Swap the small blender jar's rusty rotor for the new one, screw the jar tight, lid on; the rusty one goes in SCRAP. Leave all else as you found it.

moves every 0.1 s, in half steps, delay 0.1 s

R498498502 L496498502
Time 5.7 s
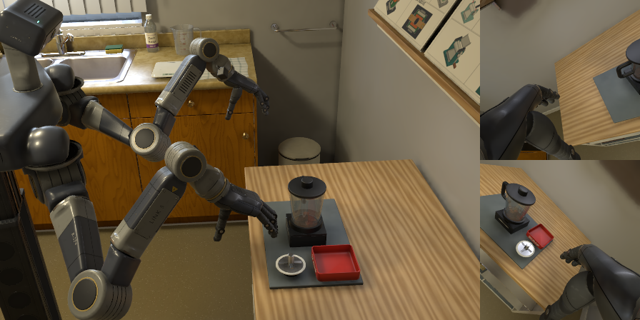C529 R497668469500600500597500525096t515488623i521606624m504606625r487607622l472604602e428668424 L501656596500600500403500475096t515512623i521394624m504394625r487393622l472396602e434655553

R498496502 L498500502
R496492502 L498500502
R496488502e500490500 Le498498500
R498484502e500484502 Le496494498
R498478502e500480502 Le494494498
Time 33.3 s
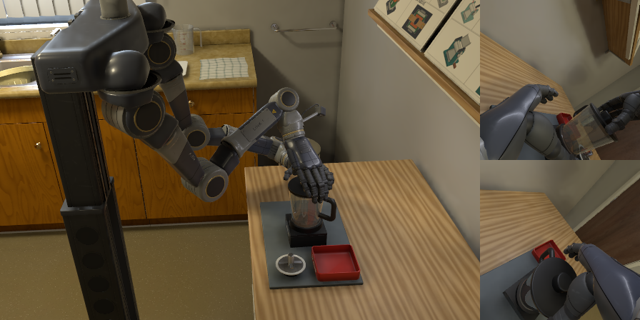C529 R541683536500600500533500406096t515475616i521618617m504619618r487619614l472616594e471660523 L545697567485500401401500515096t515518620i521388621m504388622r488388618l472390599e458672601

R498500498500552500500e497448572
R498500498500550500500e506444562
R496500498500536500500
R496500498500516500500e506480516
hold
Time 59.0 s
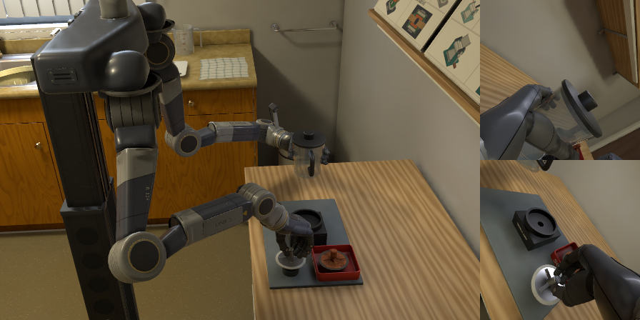C529 R527706500500600500585500553008t515534624i521561626m504553624r487552622l472555609e446654434 L547685581506500400400500494091t514508624i521398625m504407627r488406621l471395602e451675595

R518452554t501507498i500495498
R527474578m500499500
R535488594t501508497i500494498m500498499
R535496602e590514561
R533498600t501508498i499493498r500499500l500499500e586504561
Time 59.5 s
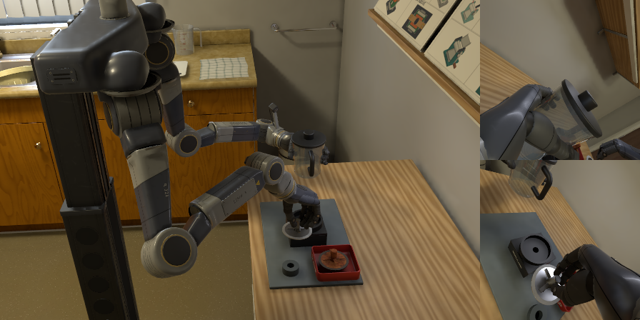C529 R533695516499600500584501553007t515535624i521561625m504552625r487552622l472554609e462658442 L547685581506500400400500494091t514508624i521398625m504407627r488406621l471395602e451675595

R529504584e570500555
R522512564e548500544
R512524536e520504526
R504530512e500506512
R500520502
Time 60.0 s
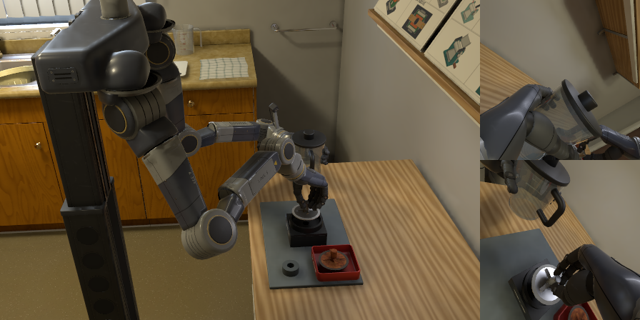C529 R541699536499600499585501553006t514535624i521562625m504552624r487551622l472554609e478659456 L547685581506500400400500494091t514508624i521398625m504407627r488406621l471395602e450675594

Lt502486503i499509502m500509499r500499500
hold
hold
hold
R496502498
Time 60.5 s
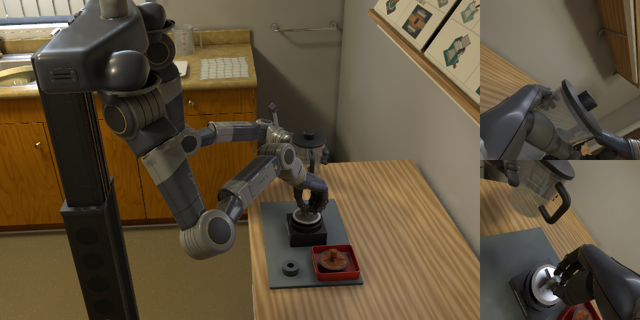C529 R541701537500600500585500553006t514535624i521562625m504552624r487551622l472553609e478659456 L547685581506500400400500494091t515508624i520399625m503408626r487405621l471395602e451675595

R496506496
R496508496
R498510498 Lt500485503i500508502r500501500
R498510500
R498508500
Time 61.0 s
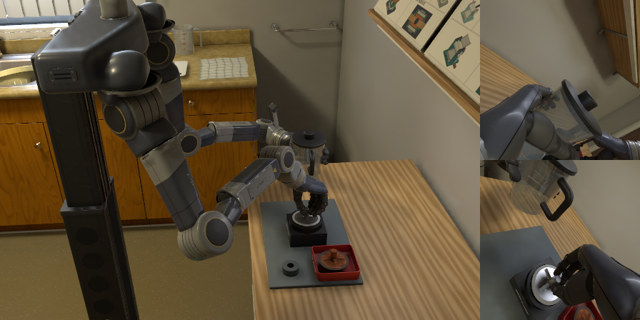C529 R541703536500600500585500553006t514535624i521562625m504552624r487551622l472553609e477660456 L547685581506500400400500494091t515508624i520399625m503407626r487405621l471395602e451675595

R498508498
R498510498
R496508498t502507498i500492498
R498504500
R498500500
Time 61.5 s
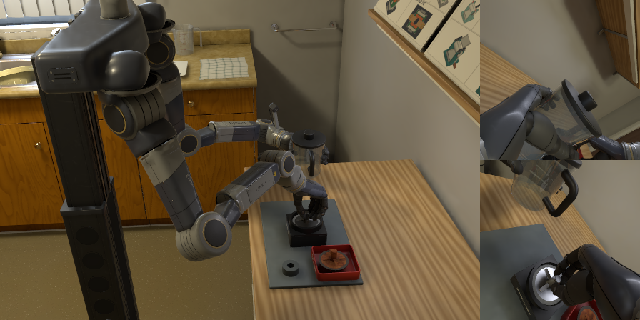C529 R541706536500600500585500553006t515535624i521561626m504552624r487551622l472553609e475661456 L547685581506500400400500494091t514508624i520398625m503407626r488406621l471395602e451675595

hold
hold
R498500498t501505499i499494498
R498502498t500502500i500498500
Rt500499500i500501500m500501500r500501500l500501500
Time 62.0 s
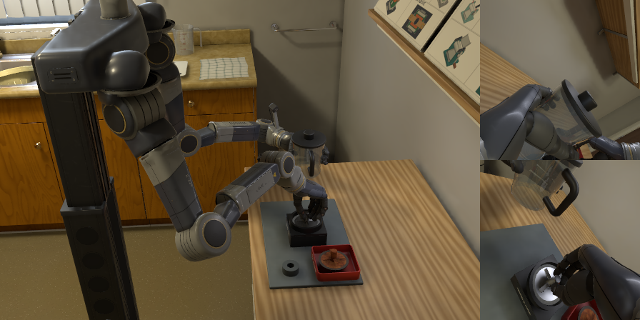C529 R541706536500600500585500553006t515535624i521561626m504551624r487551622l472553609e475661456 L547685581506500400400500494091t514508624i520398625m503407626r488406621l471395602e451675595

Rt500498500i500503500m500503500r500503500l500503500
Rt500497499i500504499m500504500r500504500l500504500
R498496500t500496500i500504500m500506501r500506500l500506500
R498480500t500488500i500511500m500515501r500519500l498516501
R498462498t501481500i500518500m500525501r500524500l500523501
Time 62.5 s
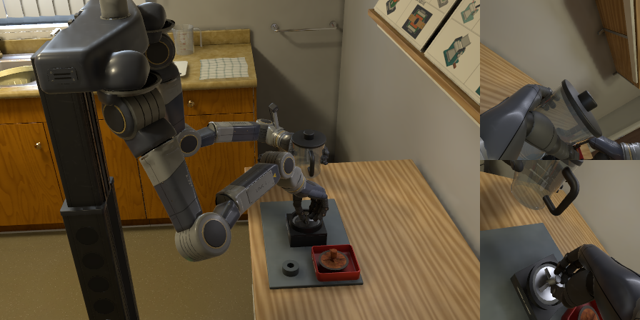C529 R541706536500600500585500553016t514531624i521566625m504557625r487557622l472559609e476660456 L547685581506500400400500494091t514508624i520398625m503407626r488406621l471395602e451675595

R496442490t501475500i500524500m500528501r500527500l499527500e516482486
R494428476t500473500i500526500m500528500r500527500l501523498e514478476 L496498496
R492434448t500478500i500522499m500522501r501521500l500521494e494482462 L494498480502500500500t499485503m502509500r500499500
R489446424i500512499m500517499r501515499l501514494e472486450 L492496460
R487452410t500492499m500510499r500510499l501509496e460484444 L491494432504500498500
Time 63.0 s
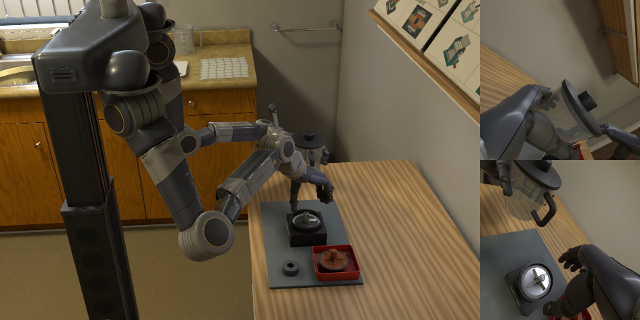C529 R540690528500600500585500553089t515495625i522602625m504597626r488597622l471596606e474656448 L547685578506501400400500494091t513508624i520398625m504407626r488405621l471395602e448675593

R485454406e456480444 L487494410506500498500
R485456404e454478448 L485494400506500500500
R487456406e456476452 L485494396504500500500t502485503m500509499r500501500
R489458412e458476456 L485494396504500500500
R489462420e462476464 L485496398506500500500
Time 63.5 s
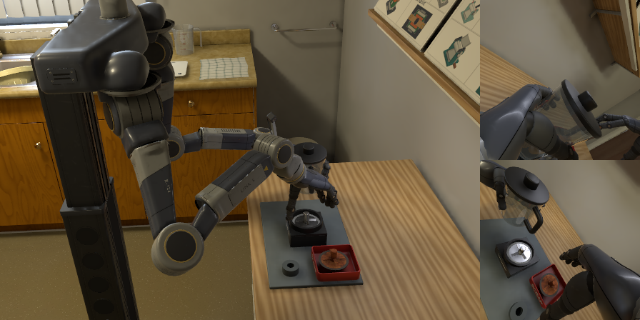C529 R536678502500600500585500553096t515490624i522603625m504604625r487604621l472602603e461651434 L543684552505505400400500495091t513508624i521398625m504407626r487405621l471395602e437676591

R492468438e470480472 L487498408506500500500
R494478458 L489504424
R496490480 L492518454502498500500
L496532482
R498498502 L498536498500500500500
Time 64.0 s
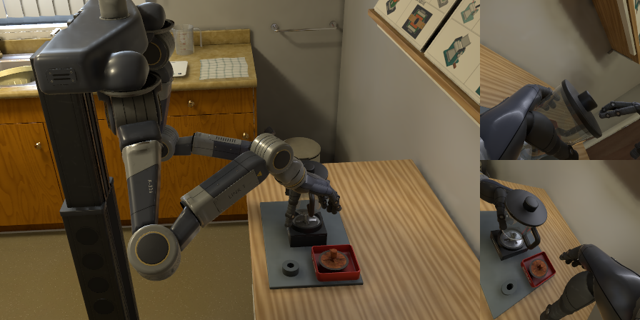C529 R535672489500600500585500553096t515490624i522603625m504604625r487604621l472602603e456648430 L541686533506509401400500494090t513508624i520398625m503407626r488406621l471395602e435676592

L498532502
L496518504
L496504502
hold
hold
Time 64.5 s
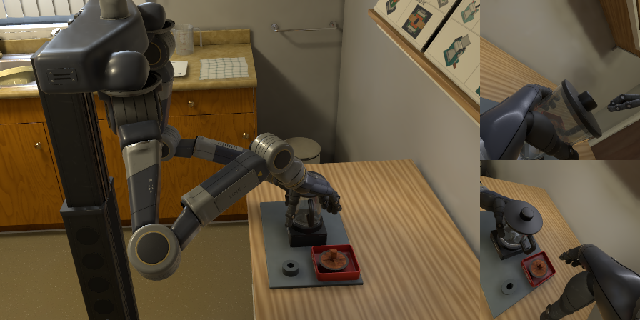C529 R535672489500600500585500553096t515490624i522603625m504604625r487604621l472602603e456647430 L541692532506509401400500494090t513508624i520398625m503407626r488406621l471395602e436676592

hold
Lt502486503r500499500
R498500504
L498498504
R498498504
R498498502
hold
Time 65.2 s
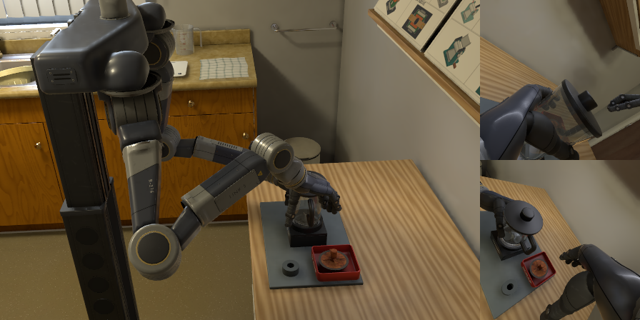C529 R535672489500600500584500553096t515490624i522603625m504604625r487604621l472602603e456647430 L541692533506509401400500494091t514508624i520398625m503407626r487405621l471395602e436676592

hold
L498504502
L498510502500500502500
L498508500r500501500
L498502496
L498500492
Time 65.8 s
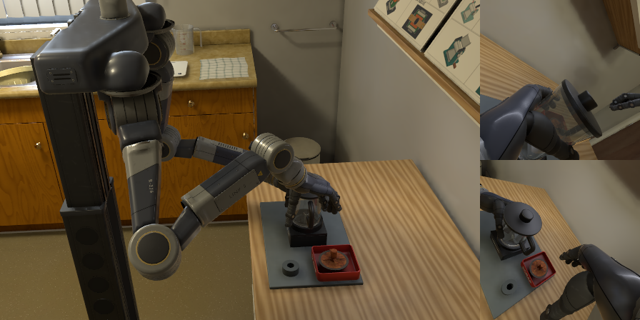C529 R535672489500600500585500553096t515490624i522603625m504604625r487604621l472602603e456647430 L541694533506509401400499494091t514508624i520398625m503407626r487405621l471395602e436676592

L498500494496500498500
L498500500492500498500
L498502504488500500500
L498504508486500500500
L496504510486500498500
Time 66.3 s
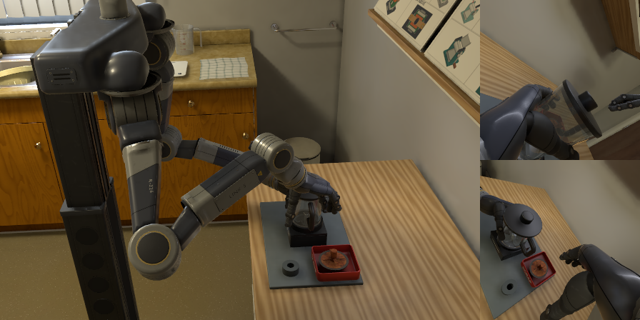C529 R535672489500600500585500553096t515490624i522603625m504604625r487604621l472602603e456647430 L541695532506504400400500494091t514508624i520398625m503407626r488406621l471395602e437676592

L496506510488500498500
L496508510
L498504506498500500500
hold
hold
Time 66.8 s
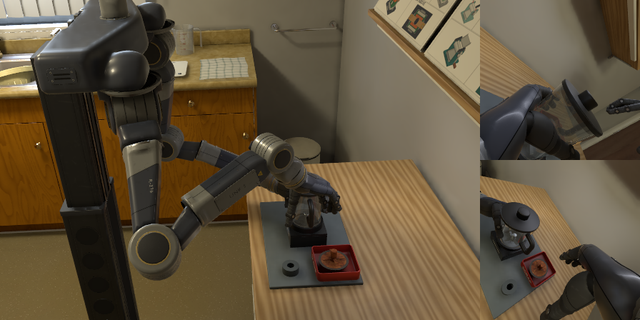C529 R535672489500600500585500553096t515490624i522603625m504604625r487604621l472602603e456647430 L541696534506496400400500494091t516508624i521398625m504407626r488406621l471395602e439676592

hold
L498500502498514500500
L500500502498528500500
L500500502500538502500t498486503r500499500
L500500502502542502500
